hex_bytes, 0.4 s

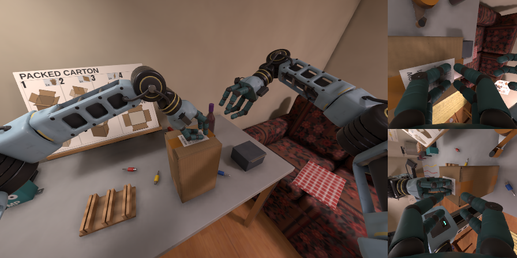R 119 200 401, -73 58 -36, 52 82 25, 30, tips 19 -23 131, 19 23 131, -19 23 131, -19 -23 131. L 21 257 352, 56 79 27, 71 -62 34, 4, tips 19 10 131, 19 -10 131, -19 -10 131, -19 9 131. Base. Head -10 35. Camera 530, 0 58 82, 100 0 0

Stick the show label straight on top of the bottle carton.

800800800800800800BB980080080080080080080080080080080080080185F849800800800E3580080080080080E803800800800800800800800800800800800
